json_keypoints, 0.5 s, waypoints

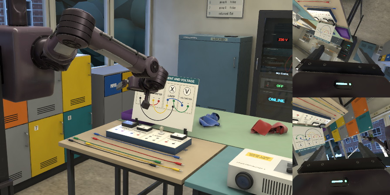R 332 -341 1255, 35 86 -38, -87 45 22, 110. L 388 560 1250, 75 -45 -49, 30 89 -35, 110. Base. Camera -676 -1247 1546, 75 62 -23, 64 -77 2
{"right": {"points": [290.0, -444.3, 1300.4, 388.3, -370.6, 1241.1, 275.8, -312.1, 1269.5]}, "left": {"points": [297.9, 614.0, 1309.4, 406.9, 618.1, 1227.3, 368.3, 502.8, 1273.3]}, "base": [0.0, 0.0, 0.000]}

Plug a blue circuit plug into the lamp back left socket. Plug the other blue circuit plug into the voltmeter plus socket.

{"right": {"points": [285.8, -440.9, 1303.0, 384.3, -367.4, 1243.8, 271.7, -308.8, 1271.8]}, "left": {"points": [293.7, 617.5, 1309.4, 402.8, 621.4, 1227.6, 364.2, 506.2, 1273.8]}, "base": [21.5, -26.9, 0.021]}
